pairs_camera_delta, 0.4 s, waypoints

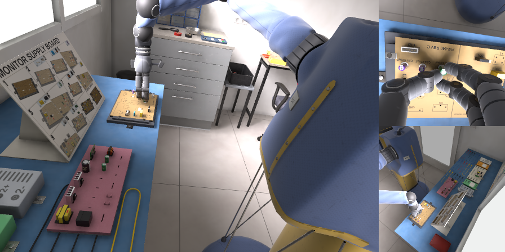R -201 -131 1041, -9 89 44, 12 45 -89, 0, tips 0 -10 175, 15 13 178, -15 1 174. Camera 531, 17 -83 -53

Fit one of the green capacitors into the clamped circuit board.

position x=-1 y=+8 z=+5 thumb thumb_x=+0 thumb_y=+15 thumb_z=-7 index index_x=+0 index_y=-23 index_z=-11 middle middle_x=+0 middle_y=-6 middle_z=-3
